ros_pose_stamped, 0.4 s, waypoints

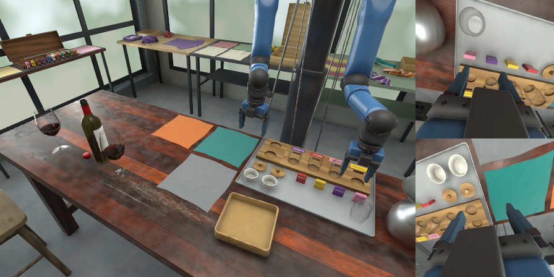R 459 -42 175, 0 0 -100, 0 -100 0, 94. L 440 360 123, 0 0 -100, 15 -99 0, 68. Base. Camera 1229 299 724, -65 -49 -59, -60 80 -1
right_pose: {position: {x: 0.4594, y: -0.0425, z: 0.1749}, orientation: {x: 1.000, y: 0.000, z: 0.000, w: 0.000}}
right_gripper: {position: 0.0940}
left_pose: {position: {x: 0.4401, y: 0.3601, z: 0.1232}, orientation: {x: 0.997, y: 0.076, z: -0.002, w: 0.001}}
left_gripper: {position: 0.0679}
base: {forward: 0.0000, left: 0.0000, turn_left: 0.000}

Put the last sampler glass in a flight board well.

right_pose: {position: {x: 0.4589, y: -0.0427, z: 0.1751}, orientation: {x: 1.000, y: 0.000, z: 0.000, w: 0.000}}
left_pose: {position: {x: 0.5248, y: 0.4180, z: 0.1189}, orientation: {x: 0.995, y: 0.103, z: 0.001, w: 0.000}}
base: {forward: -0.0001, left: 0.0000, turn_left: 0.000}
